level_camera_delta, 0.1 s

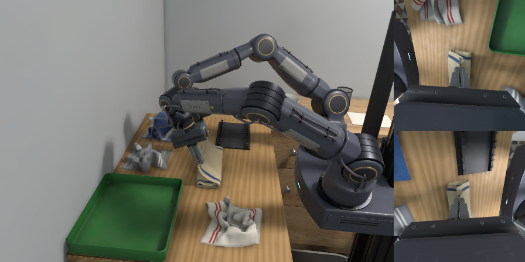R 44 620 1192, 39 92 -5, 91 -39 -12, 2. L 23 620 1004, 39 92 -6, -91 39 12, 2. Base. Camera 706, 1 46 89, 100 -2 0

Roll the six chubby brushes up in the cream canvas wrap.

R493509501500500498498 L492508501499500498498 B500500500
